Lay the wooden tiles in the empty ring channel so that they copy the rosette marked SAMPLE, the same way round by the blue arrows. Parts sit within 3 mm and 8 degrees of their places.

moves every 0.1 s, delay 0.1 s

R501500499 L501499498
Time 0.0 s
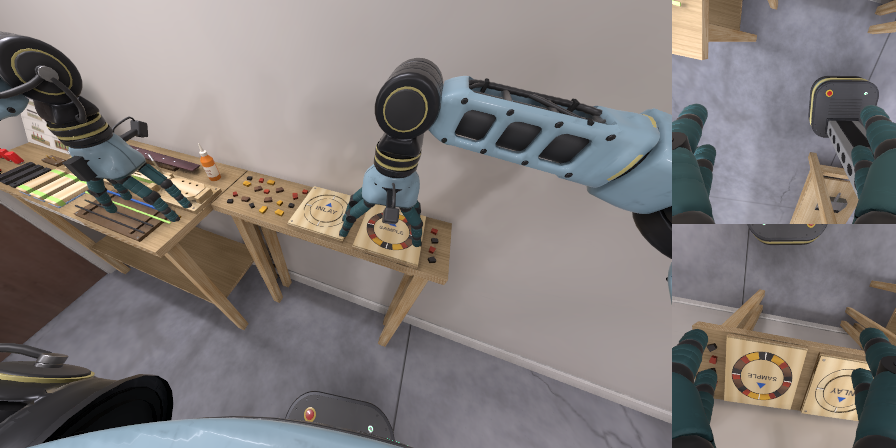C548 R522579318500600500402500518112t519434631i519566631m481566631r481434631e590534284 L411575330500600500598500482112t519566631i519434631m481434631r481566631e381530260

hold
hold
R501499498
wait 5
R503500498 Lt500499500i500501500m500501500r500499500
R513501492500502500500 Lt500488500i500512500m500512500r500488500
R526502485500504500500
R544502476500507500500 Lt500489500i500511500m500511500r500489500
R557503469500509500500 Lt500489500i500511500m500511500r500489500
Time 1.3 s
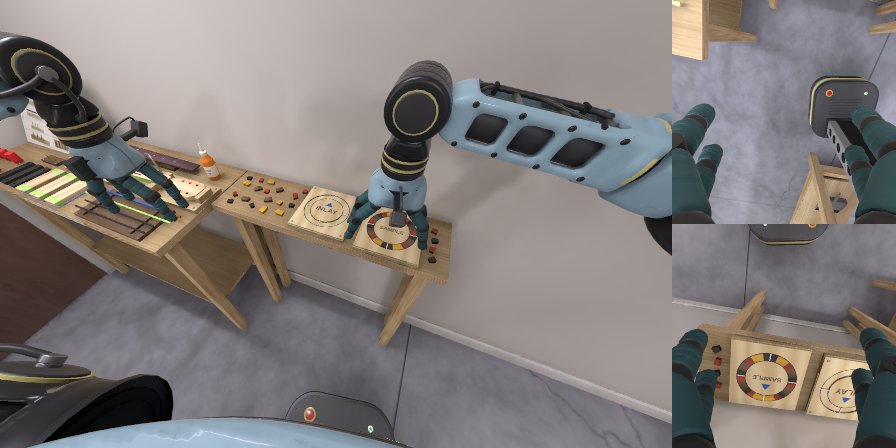C548 R527580315500600500402500521112t519434631i519566631m481566631r481434631e597535279 L411575330500600500598500482095t519555631i519444631m481444631r481556631e381530260

R564504464500510500500e554508455 Lt500489497i500511499m500511499r500489499
R566505463500510500500e553510447 Lt500489493i500511495m500511495r500489495
R567504463499510500500e548511441 Lt500486485i500511488m500511488r500489488
R567504463499510499500 Lt500485483i500517482m500517482r500483482
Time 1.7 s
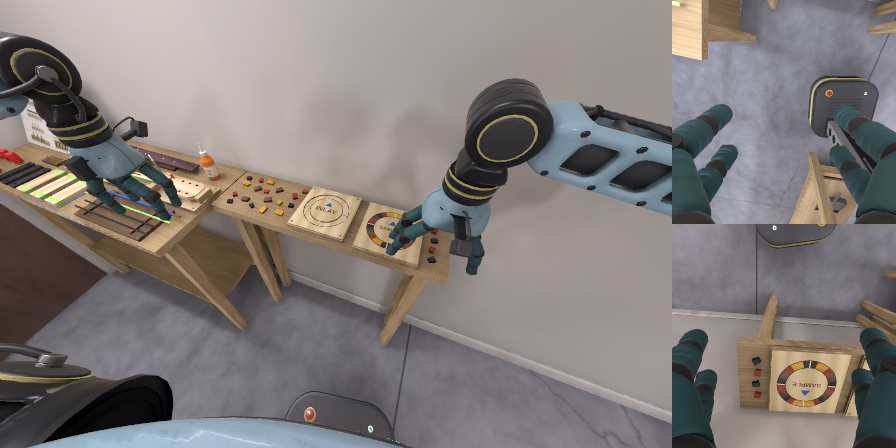C548 R548581304499600501405499532112t519434631i519566631m481566631r481434631e616539262 L410575330500600500598500482069t519542627i519456629m481456629r481544629e380530260

R567504463499510499500 Lt500487486i500515484m500515484r500485484
R567505463499510499500 Lt500491491i500511488m500511488r500489488
R567505463499510499500 Lt500493496i500509493m500509493r500491493
R567505463499511499500 Lt500497498
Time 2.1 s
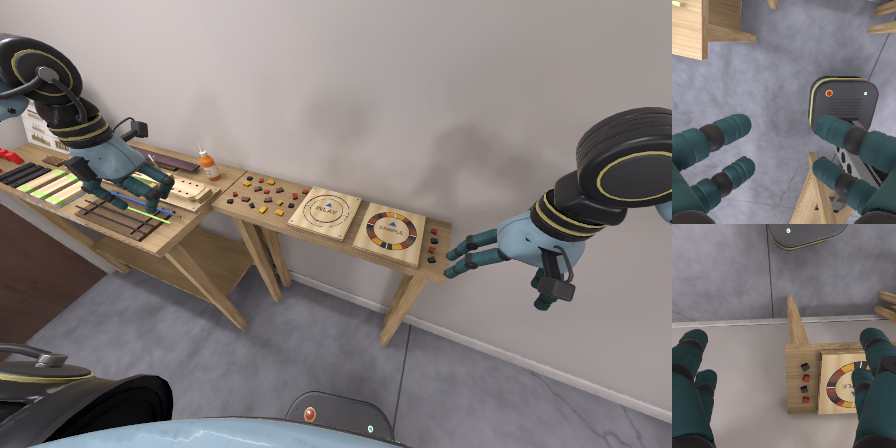C548 R571583291499600501410498543112t519434631i519566631m481566631r481434631e627546236 L410575330500600500598500482037t519526610i519473612m481473612r481527612e380530260

R566505463499511499500 Lt500497499i500503498m500503498r500497498
R565504464498510499500 Li500500499m500500499r500500499
R556504468498509499500 Lt500499500i500501499m500501499r500499499
R545503474499507499500e491513458 Li500501500m500501500r500499500
